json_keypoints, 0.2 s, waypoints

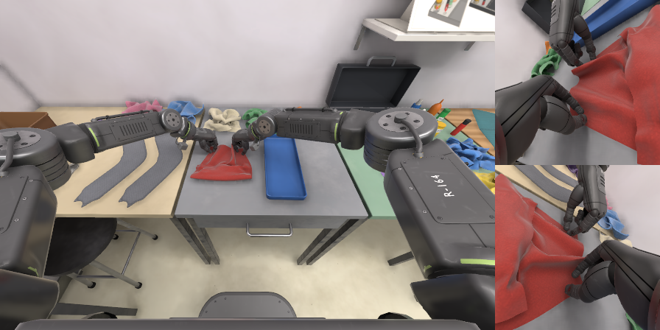R 616 29 794, 4 6 -100, 54 84 8, 5, tips 13 26 105, 13 52 106, 5 36 63, -8 34 55, -18 33 50. L 622 141 792, 4 -7 -100, -51 86 -9, 0, tips 13 -35 103, 13 -48 105, 5 -37 59, -8 -34 52, -18 -34 47. Base. Head 0 49. Camera 131 1 1269, 66 0 -75, 0 -100 0
{"right": {"points": [610.6, 21.7, 913.3, 609.2, 18.8, 792.7, 622.7, 39.9, 794.7], "thumb": [12.6, 26.5, 104.7], "index": [13.2, 52.2, 105.7], "middle": [5.2, 36.2, 62.5], "ring": [-8.1, 33.8, 55.2], "little": [-17.7, 33.1, 50.1]}, "left": {"points": [616.5, 150.0, 911.2, 616.5, 149.7, 790.8, 626.7, 132.6, 792.5], "thumb": [12.6, -34.8, 102.9], "index": [13.4, -48.2, 104.6], "middle": [5.5, -36.7, 59.0], "ring": [-8.5, -34.4, 52.2], "little": [-17.9, -33.5, 47.4]}, "base": [0.0, 0.0, 0.000], "head": [0.001, 0.852]}

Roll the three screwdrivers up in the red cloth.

{"right": {"points": [612.0, 19.2, 909.6, 607.1, 11.2, 788.5, 627.2, 42.5, 791.4], "thumb": [11.6, 14.5, 105.7], "index": [12.2, 55.1, 105.7], "middle": [5.2, 36.2, 62.6], "little": [-17.5, 33.1, 50.3]}, "left": {"points": [618.5, 151.7, 909.5, 616.2, 154.4, 788.9, 628.8, 133.3, 790.7], "thumb": [12.6, -25.8, 104.9], "index": [12.4, -53.2, 105.6], "middle": [5.5, -36.7, 60.5], "ring": [-8.4, -34.4, 53.7], "little": [-17.9, -32.5, 49.4]}, "base": [-0.2, 0.1, 0.000]}
